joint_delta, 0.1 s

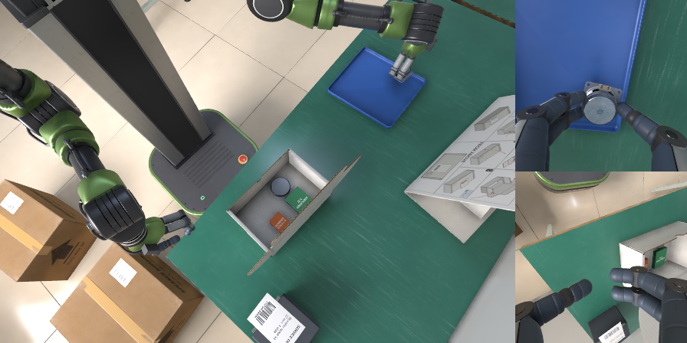R joints 1 -11 116 -16 -98 -84, 429 -204 126, 21 40 -89, 8 91 42, 20, tips 0 -19 129, 12 18 131, -12 18 130. L joints 33 24 62 -38 -69 -109, 511 581 61, 0 0 -100, -10 99 0, 38, tips 0 28 145, 12 -26 146, -12 -28 146. Torso joints 687. Base. Camera 677 -83 846, -30 16 -94, 70 71 -11

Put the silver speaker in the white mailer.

R500500500500500500501t500500500i500500500m500499500 L500500500500500500485t500492498i500507498m500507498 B500500500
